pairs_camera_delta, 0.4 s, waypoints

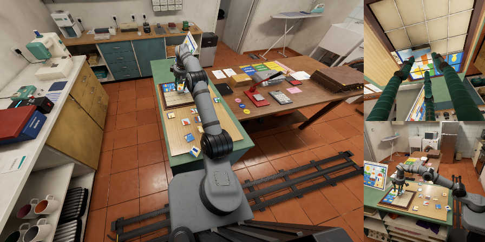R -16 -267 941, -7 37 92, -72 62 -31, 57. Base. Head -10 52. Camera 647, 0 -61 -79

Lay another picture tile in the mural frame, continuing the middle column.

position x=+0 y=+7 z=+7 rotation rx=-0.2 ry=+0.2 rz=+0.2 grip=-5 | base forward=+0 left=+0 turn_left=+0.0 | head pan=-0.8 tilt=-0.3
